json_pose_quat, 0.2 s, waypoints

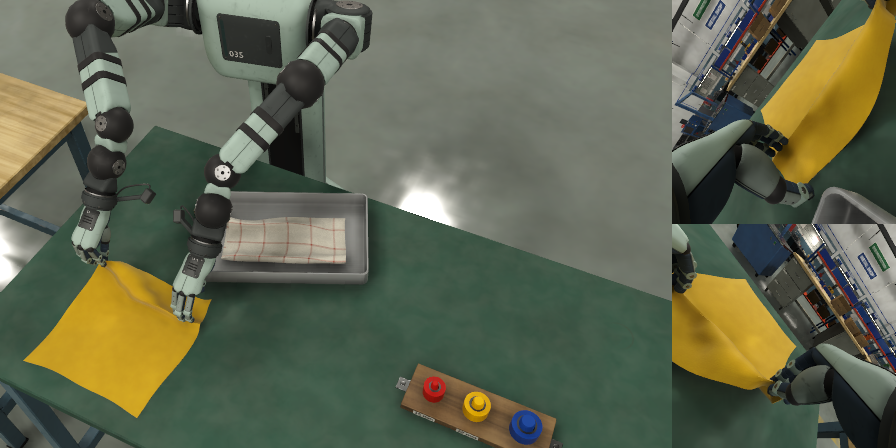R 675 -150 71, 6 -1 -100, 98 -18 6, 0, tips 13 34 105, 18 43 106, 3 39 105, -11 38 102. L 699 38 24, 6 -2 -100, -98 19 -6, 58, tips 12 -4 104, 17 -75 105, 4 -75 105, -10 -75 102. Base. Camera 1354 482 1159, -62 -14 -77, -23 97 0
{"right": {"position": [0.675, -0.150, 0.071], "rotation": [0.025, 0.766, 0.642, 0.020], "gripper": 0.000, "thumb": [0.013, 0.034, 0.105], "index": [0.018, 0.043, 0.106], "middle": [0.003, 0.039, 0.105], "ring": [-0.011, 0.038, 0.102]}, "left": {"position": [0.699, 0.038, 0.024], "rotation": [0.018, -0.637, 0.770, -0.027], "gripper": 0.058, "thumb": [0.012, -0.004, 0.104], "index": [0.017, -0.075, 0.105], "middle": [0.004, -0.075, 0.105], "ring": [-0.010, -0.075, 0.102]}, "base": [0.000, 0.000, 0.000]}

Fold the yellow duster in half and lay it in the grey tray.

{"right": {"gripper": 0.001, "thumb": [0.020, 0.076, 0.076], "index": [0.015, 0.016, 0.090], "middle": [0.004, 0.027, 0.097]}, "left": {"position": [0.699, 0.038, 0.013]}}
